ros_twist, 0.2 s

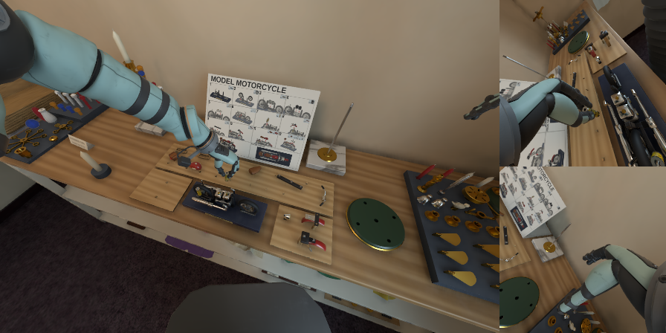R 377 -456 1149, 0 0 -100, 100 0 0, 81, tips 13 -10 103, 18 89 104, 3 90 105. L 474 54 909, -1 10 -100, 0 100 10, 4, tips 13 -29 104, 20 -46 106, 6 -45 106. Base. Head -2 44. Camera 140 -4 1361, 62 -2 -78, -3 -100 0

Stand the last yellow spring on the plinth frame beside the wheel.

right_twist: {linear: {x: -0.001, y: -0.002, z: 0.000}, angular: {x: 0.00, y: 0.00, z: 0.00}}
right_gripper: {position: 0.081}
right_thumb: {thumb_x: 0.000, thumb_y: 0.000, thumb_z: 0.000}
right_index: {index_x: 0.000, index_y: 0.000, index_z: 0.000}
right_middle: {middle_x: 0.000, middle_y: 0.000, middle_z: 0.000}
left_twist: {linear: {x: -0.016, y: 0.224, z: 0.047}, angular: {x: 0.05, y: 0.02, z: -0.03}}
left_gripper: {position: 0.000}
left_thumb: {thumb_x: -0.005, thumb_y: 0.003, thumb_z: -0.003}
left_index: {index_x: 0.000, index_y: 0.000, index_z: 0.000}
left_middle: {middle_x: 0.000, middle_y: 0.000, middle_z: 0.000}
cmd_vel: {linear: {x: 0.000, y: 0.000}, angular: {z: 0.00}}
head: {pan: 0.00, tilt: 0.00}
